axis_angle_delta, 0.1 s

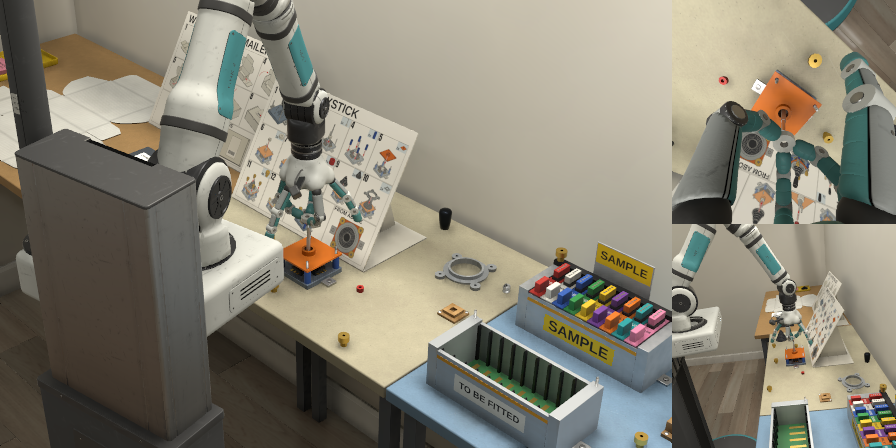R 481 91 922, 0 0 -100, 49 87 0, 21, tips 0 -19 132, 94 -30 143, 11 15 132, -11 14 132, -94 -31 143. Base. Camera -980 -1042 2034, 69 50 -52, 59 -81 0

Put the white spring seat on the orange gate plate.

position: 0.1 0.0 -0.2; gripper: 0.7; thumb: 0.0 0.2 -0.1; index: -0.1 0.0 0.0; middle: -0.2 -0.2 -0.1; ring: 0.1 -0.3 -0.2; little: 0.1 0.0 0.0
base: 0.0 0.0 0.0
